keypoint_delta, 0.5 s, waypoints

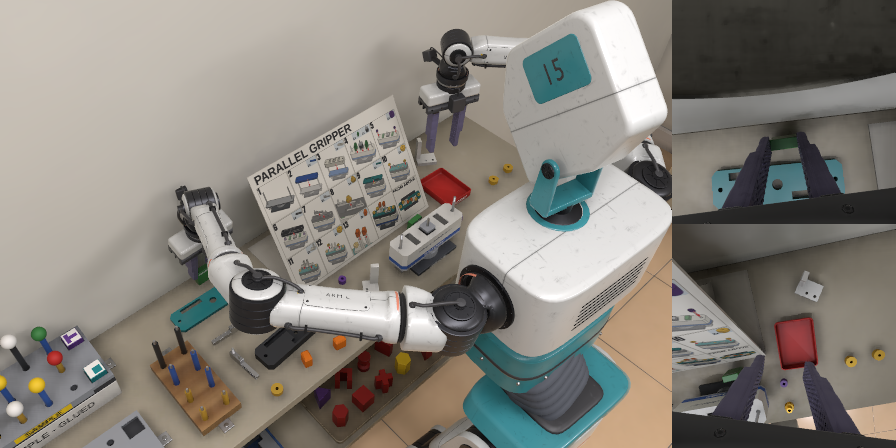R 248 1047 1212, 0 100 -1, 93 0 37, 52. L -303 1170 933, -16 97 18, 73 -1 68, 35. Base. Camera 2070, 0 74 67, 100 0 0

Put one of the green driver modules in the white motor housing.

R500500500 L558439476488502469534501523 B500500500
